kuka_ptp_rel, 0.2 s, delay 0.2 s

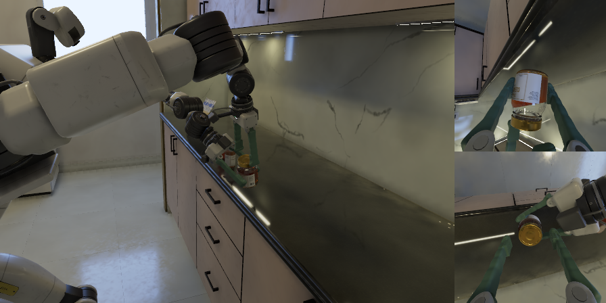R joints 146 4 -105 75 -67 17 160, 682 12 151, 21 20 -96, -10 98 18, 88. L joints -57 147 78 105 -27 -22 82, 701 26 67, 55 -58 -60, 83 49 28, 66. Torso joints 352. Camera 263 -875 477, 35 88 -31, 93 -36 3

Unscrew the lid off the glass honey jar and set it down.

R: PTP_REL {A1 -0.30, A2 -0.34, A3 -0.16, A4 -0.55, A5 0.05, A6 0.06, A7 -0.19}
R: GRIP(38.5)
L: PTP_REL {A1 -0.02, A2 -0.02, A3 -0.01, A4 -0.06, A5 0.04, A6 0.06, A7 -0.04}
L: GRIP(56.9)
